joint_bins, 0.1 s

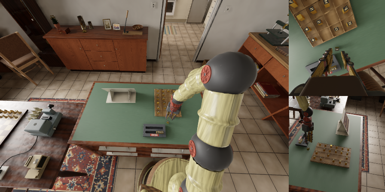R joints -12 36 -9 132 -1 22 23, 484 95 105, 0 0 -100, -18 -98 1, 33. Torso joints 258. Base. Camera 50 210 941, 58 14 -80, 23 -97 0

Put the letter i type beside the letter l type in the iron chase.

128 129 129 128 128 127 128 63 128 128 128 128
